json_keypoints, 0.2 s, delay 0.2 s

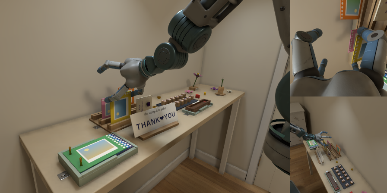R 725 -51 978, 89 -20 -42, -14 75 -64, 136, tips 0 -74 158, 80 0 156, 0 81 156, -73 0 158. Base. Camera 330 420 1106, 48 -83 -29, -86 -51 4
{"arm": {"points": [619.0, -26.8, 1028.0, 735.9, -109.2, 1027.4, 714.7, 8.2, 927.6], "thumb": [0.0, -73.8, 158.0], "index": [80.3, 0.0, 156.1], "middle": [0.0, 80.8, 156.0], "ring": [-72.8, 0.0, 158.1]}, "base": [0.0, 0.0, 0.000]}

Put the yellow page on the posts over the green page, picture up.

{"arm": {"points": [620.6, -27.1, 1050.2, 735.6, -104.5, 1041.1, 716.2, 3.6, 954.2], "thumb": [0.0, -74.3, 157.9], "index": [64.9, 0.0, 157.4], "middle": [0.0, 65.5, 157.3], "ring": [-74.2, 0.0, 157.8]}}
